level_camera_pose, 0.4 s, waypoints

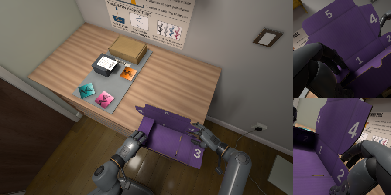R 214 743 143, -53 80 28, -39 -53 75, 53, tips 18 17 123, 27 86 125, 6 86 125, -16 86 121. L -46 707 107, 38 83 41, -44 56 -70, 45, tips 17 -17 123, 26 -79 125, 6 -76 124, -15 -72 121. Base. Camera 1636, -3 89 45, 100 3 0
R553686286447580528461447575053t500500500i500500500m500500500r500500500 L488677277538583541456556430045t500500500i500500500m500500500r500500500 B500500500

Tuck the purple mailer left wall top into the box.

R553687285446580528460447575050t498494500i499495499m500495500r501489500 L487680278517594530440534428044t500499501i500501500m500501500r500498500
